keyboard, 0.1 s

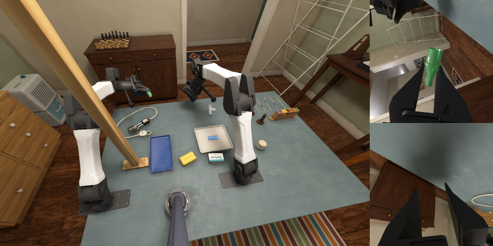R 60 557 652, -34 89 31, -43 15 -89, 45. L -222 504 651, 86 27 43, -40 88 26, 22. Camera 640, 0 78 63, 100 0 0

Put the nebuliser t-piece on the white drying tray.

R> d24 f3 s4 k2 q3 l2 L> x10
